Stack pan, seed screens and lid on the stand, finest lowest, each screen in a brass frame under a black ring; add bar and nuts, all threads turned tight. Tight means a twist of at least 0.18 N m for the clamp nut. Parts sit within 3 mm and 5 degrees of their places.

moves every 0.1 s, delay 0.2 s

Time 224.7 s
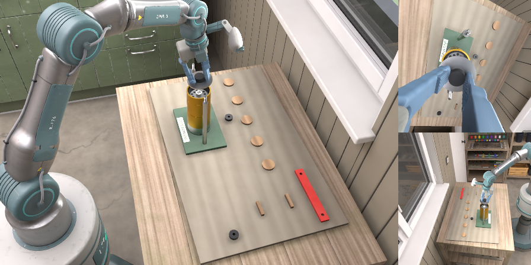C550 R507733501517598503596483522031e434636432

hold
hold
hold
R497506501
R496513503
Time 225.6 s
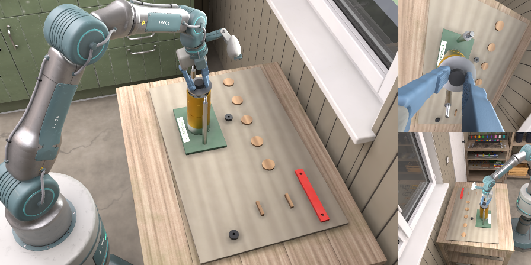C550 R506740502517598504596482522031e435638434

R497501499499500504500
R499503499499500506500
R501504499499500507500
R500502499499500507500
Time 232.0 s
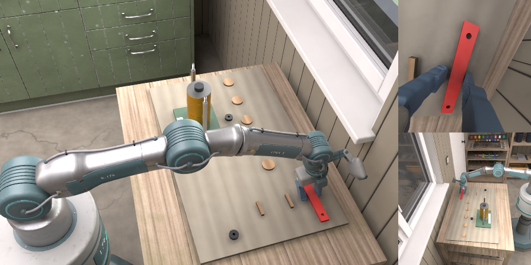C550 R596793431522597505594478525029e492702408

R496502499
hold
R496502499500500500500
hold
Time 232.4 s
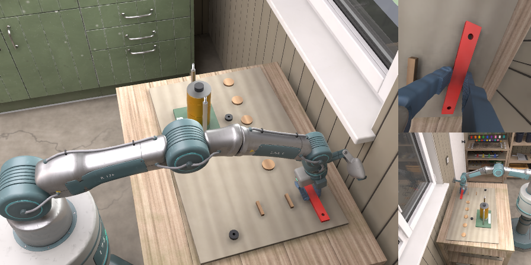C550 R596793431522597506594477525027e492702408

hold
R497498499
R497494499
R497488499
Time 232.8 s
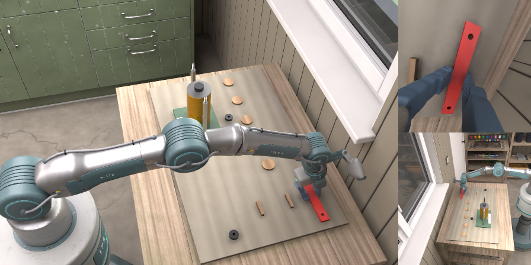C550 R596793431522597506594477525026e492701408

R497482500
R496482501
R496486501
R497491500
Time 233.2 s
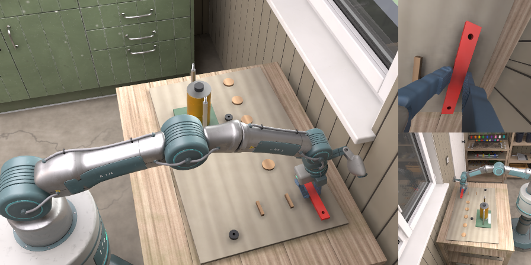C550 R595788431522597506594477525027e491697408

hold
hold
hold
hold
R497489500
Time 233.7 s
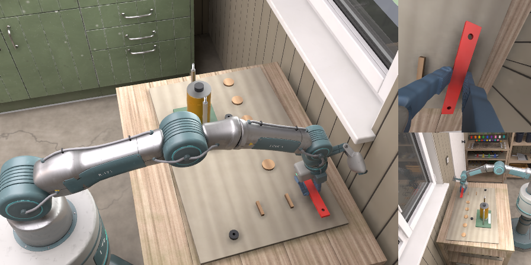C550 R595787431522597506594477525027e490695408

R495479501
R488469507500501500500
R479466513
R472464521
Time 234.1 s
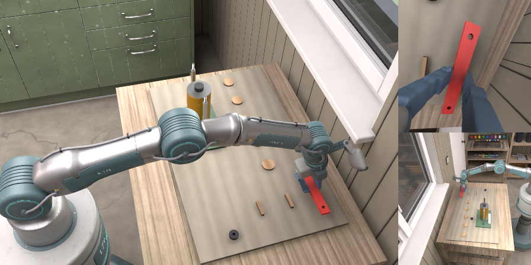C550 R594782432522597506594477525027e490692408

R466466526
R464468529
R463470530
R462471531
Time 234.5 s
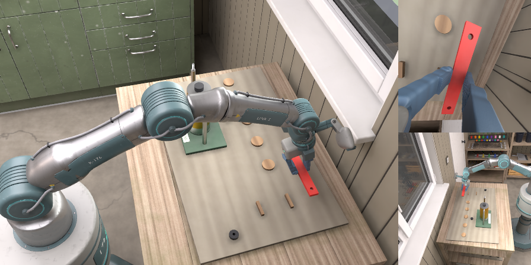C550 R582768441523597505594477524027e482674412

R462472531
R462472531501501501500
R462472531
R462472531
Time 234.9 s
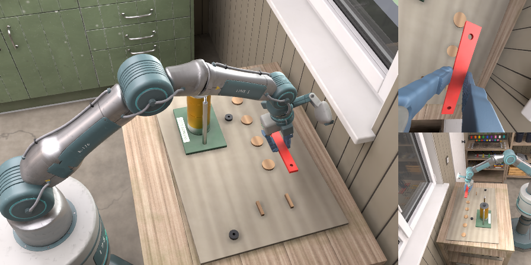C550 R567757454523597505594477524027e471659418

R463472531
R463472531
R462472531
R462472531
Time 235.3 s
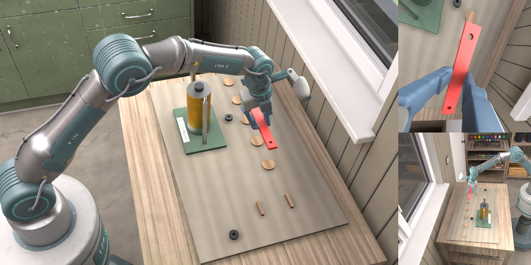C550 R550744470522597505595477523027e457647423

R462473531
R462473531500500501500
R462474531
R461474531
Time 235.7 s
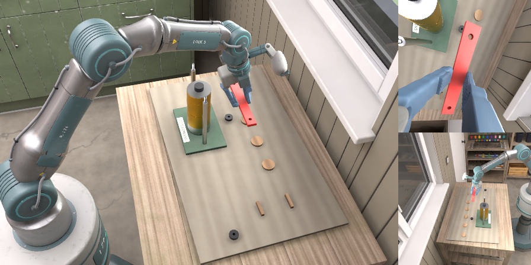C550 R537735482522597505595477523027e448642426

R462476531
R464479529
R467485526
R474496521
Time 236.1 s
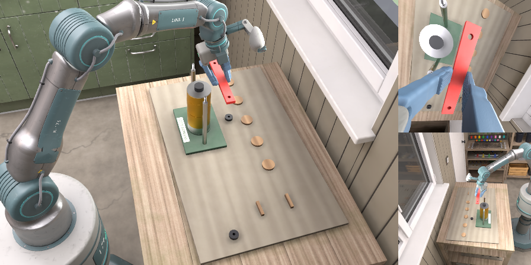C550 R521725495522597505595477523027e439637429

R481506514
R490511507
R496510501
R499506499
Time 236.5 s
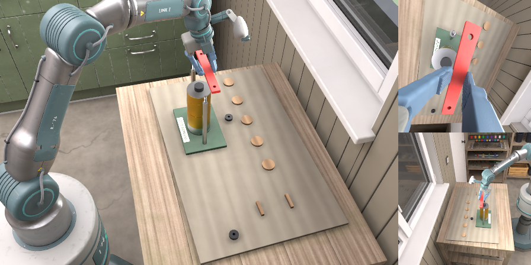C550 R512726504522597505595477523027e434637432

R499503498
hold
hold
R499498499
